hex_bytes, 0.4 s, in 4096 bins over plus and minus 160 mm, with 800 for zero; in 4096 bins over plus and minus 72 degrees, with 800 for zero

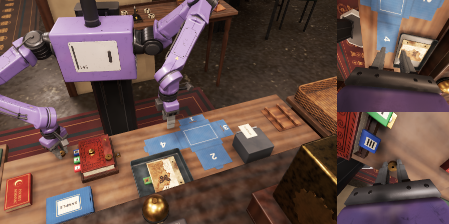R -450 854 641, 0 100 -1, -47 0 -88, 24. L 0 696 675, 0 100 0, 33 0 -94, 40. Base. Camera 869, 0 69 72, 100 0 0

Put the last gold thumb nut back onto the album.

802802715800800800FFA800800800800800800929800800800
